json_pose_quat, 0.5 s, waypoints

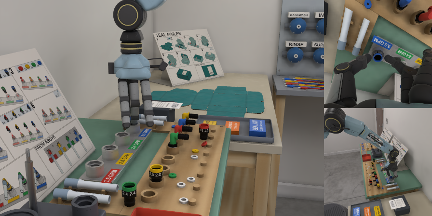R 773 -347 58, 0 4 -100, -4 100 4, 36, tips 0 -30 176, 30 120 161, 0 29 178, -30 120 161. Camera 844 692 375, -14 -95 -28, -99 15 0
{"arm": {"position": [0.773, -0.347, 0.058], "rotation": [0.003, -0.021, 1.000, 0.020], "gripper": 0.036, "thumb": [0.000, -0.030, 0.176], "index": [0.030, 0.120, 0.161], "middle": [0.000, 0.029, 0.178], "ring": [-0.030, 0.120, 0.161]}}

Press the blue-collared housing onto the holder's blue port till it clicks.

{"arm": {"position": [0.773, -0.347, 0.057], "gripper": 0.026, "thumb": [0.000, -0.026, 0.176], "index": [0.030, 0.125, 0.157], "middle": [0.000, 0.024, 0.178], "ring": [-0.030, 0.125, 0.157]}}
